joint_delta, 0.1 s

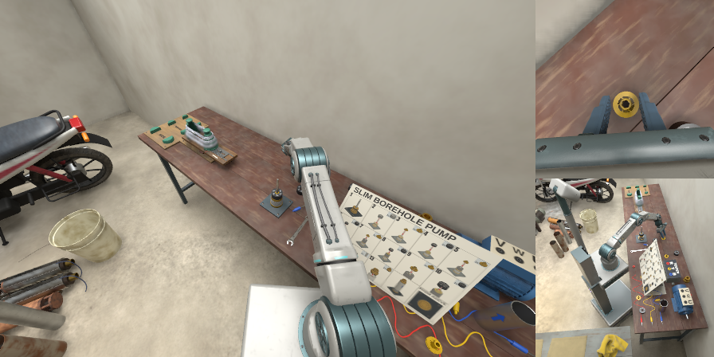R joints -10 73 -4 53 -33 56 -76, 761 -15 43, 12 -50 -86, -97 -23 0, 38. Torso joints 602. Base. Camera 4 155 793, 68 4 -73, 6 -100 0

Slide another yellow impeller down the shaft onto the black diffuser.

R500517499490499493505500 B500500500
